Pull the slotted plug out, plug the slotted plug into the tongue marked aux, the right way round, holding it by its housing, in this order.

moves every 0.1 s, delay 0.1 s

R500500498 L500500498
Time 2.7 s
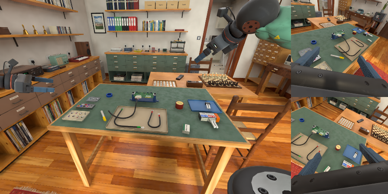C528 R568524394487559580582461541110e678539293 L383562397576534556557508418110e345620266

hold
R499501500
R499502503499501501500
R498504507499501502500e497505517
R498505510498501503500e496508521
R497506513498502504500e495508524
R495507516497503505500e493507528
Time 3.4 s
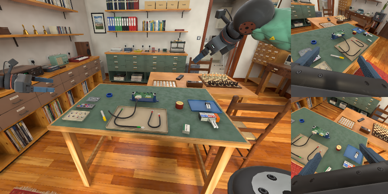C528 R568525397487560579584464541110e677541296 L383561397576534556557508418110e345620267

R494510519497503505500e492510531
R493512522496503506500e490512534
R491514525495504506500e489512537
R489516527495505506500e486513541
R486518528494505506500e485514542
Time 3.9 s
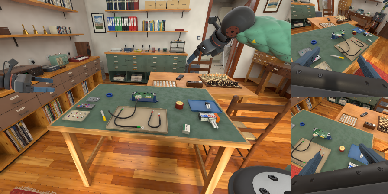C528 R565531408485564575589476538110e674545309 L383562397576534556557508418110e345620266

R484520530494505507500e482517544
R482523531494505507500e479518545
R480525532493506506500
R477527532493506506500
R473530532493506505500
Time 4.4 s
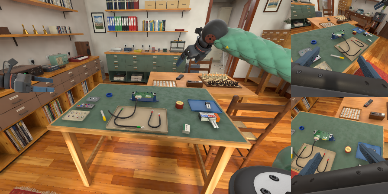C528 R557541424484570569594490532110e666552328 L383561397576535556557508418110e345620266

R470530532493507505500
R468532530492507504500
R466533529493507504500e464518546 Le502498504
R464535527493507503500e462516545
R463532525494507502500e461514542
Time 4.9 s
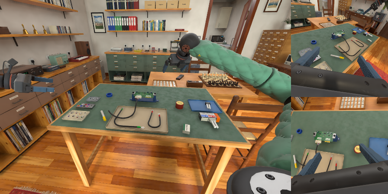C528 R541558441485578560598503521110e652561349 L383561396576534556557508418110e345620266

R460535523493507501500e458514542
R461533521494507501500e458513538
R460533518495507500500e457513536
R461532515496506500500e458513532
R461530512496506499500e458511530
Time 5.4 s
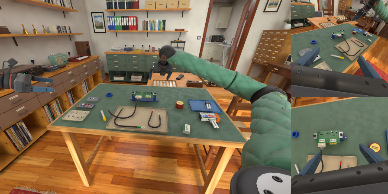C528 R522576454490585552599506508110e634567367 L383562396576534555557508418110e346620265

R462530511496506499500e456510529
R464526509497506499500e460507525
R465525507498505498500
R468522505498505498500
R471520504498505498500e464507518
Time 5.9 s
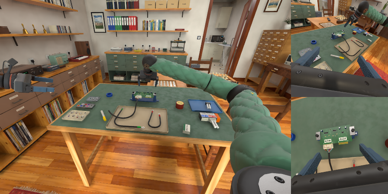C528 R503590460497588547600504497110e615571380 L383561396576534555557508418110e346620265

R473518503499504498500e466505516
R476516502499503498500e469503514
R479514500500503499500e474504511
R483511500500503499500
R486509499500502499500
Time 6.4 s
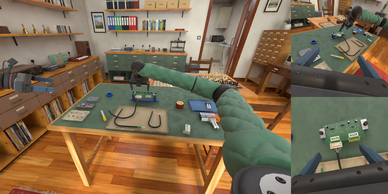C528 R490599462503589545599501490110e602572386 L384561396576534556557508418110e346620265

R490506499
R494504499500501500500
hold
R499500499
hold
